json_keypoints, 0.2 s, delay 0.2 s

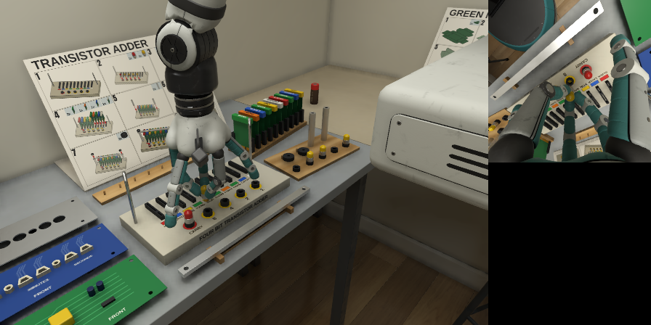R 471 185 81, 0 -1 -100, 100 1 0, 9, tips 0 -11 146, 94 -30 143, 8 11 146, -8 11 147, -92 -30 144. Base. Camera 29 491 441, 64 -58 -50, -69 -72 -4
{"arm": {"points": [471.7, 185.6, 201.1, 456.6, 184.6, 81.2, 485.7, 184.9, 81.1], "thumb": [0.0, -10.9, 145.9], "index": [93.5, -30.2, 143.3], "middle": [7.6, 10.9, 146.4], "ring": [-7.9, 10.8, 146.6], "little": [-92.2, -29.9, 143.7]}, "base": [0.0, 0.0, 0.000]}

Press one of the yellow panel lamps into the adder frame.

{"arm": {"points": [471.7, 185.7, 189.1, 461.2, 185.7, 69.1, 481.2, 185.8, 69.0], "thumb": [0.0, 8.4, 133.0], "index": [91.3, -30.1, 144.5], "middle": [-3.7, -4.5, 134.3], "ring": [4.0, -5.1, 133.7], "little": [-89.3, -29.2, 145.2]}, "base": [-0.1, 0.1, 0.000]}
